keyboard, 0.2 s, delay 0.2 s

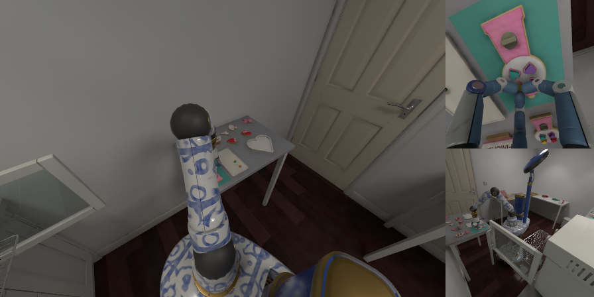R -68 659 563, 0 100 1, -96 -1 26, 7, tips 0 -12 133, 10 6 132, -10 6 133. Base. Head -58 43. Camera 678, 0 68 74, 100 0 0

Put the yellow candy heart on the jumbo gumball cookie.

> z5 thumb 0 -2 0 index 2 1 0 middle -3 1 0
